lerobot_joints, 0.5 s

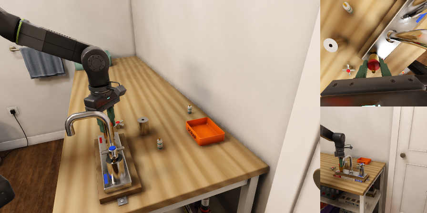R joints 37 35 82 0 63 -131, 423 -357 910, 0 0 -100, -100 -6 0, 34. Torso joints 378. Camera 23 -833 1262, 76 49 -44, 52 -85 -5
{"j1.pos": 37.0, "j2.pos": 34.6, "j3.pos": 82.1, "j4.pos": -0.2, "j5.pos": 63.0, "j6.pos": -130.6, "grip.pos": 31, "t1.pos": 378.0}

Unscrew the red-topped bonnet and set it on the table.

{"j1.pos": 37.0, "j2.pos": 34.4, "j3.pos": 81.7, "j4.pos": -0.1, "j5.pos": 63.7, "j6.pos": -149.7, "grip.pos": 22, "t1.pos": 378.2}
